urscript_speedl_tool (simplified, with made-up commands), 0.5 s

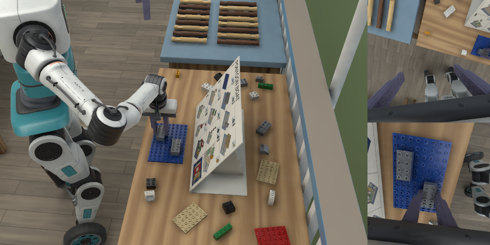R -99 1038 983, 1 99 13, -99 0 10, 30. L -166 714 1328, 0 100 0, 31 0 -95, 128. Base. Camera 1067, -1 71 70, 100 1 0

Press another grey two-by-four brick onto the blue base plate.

right: speedl(in_tool([-0.002, 0.001, -0.007, 0.00, 0.00, 0.00]), a=5)
right: rq_move(253)
left: speedl(in_tool([0.000, 0.000, 0.000, 0.00, 0.00, 0.00]), a=5)
left: rq_move(0)
set_base([0.000, 0.000, 0.000])
